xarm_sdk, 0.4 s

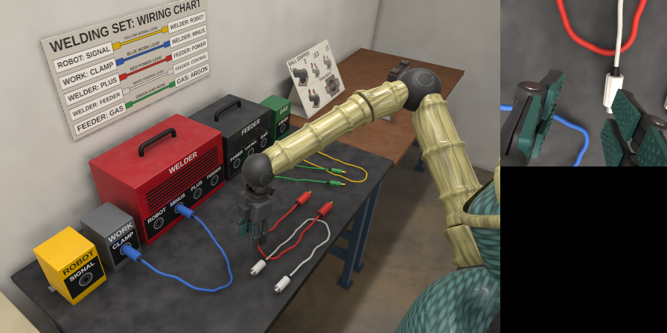R 641 -70 106, 2 8 -100, -97 24 0, 47. Base. Camera 147 524 932, 52 -61 -60, -76 -64 0
arm.set_servo_cartesian([640.7, -69.7, 106.1, -179.7, 4.8, -103.7])
arm.set_gripper_position(353)
base.move(0.0, 0.0, 0.0)

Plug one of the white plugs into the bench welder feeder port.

arm.set_servo_cartesian([602.2, -73.4, 71.9, -180.1, 4.4, -90.3])
base.move(-0.1, 0.0, 0.0)
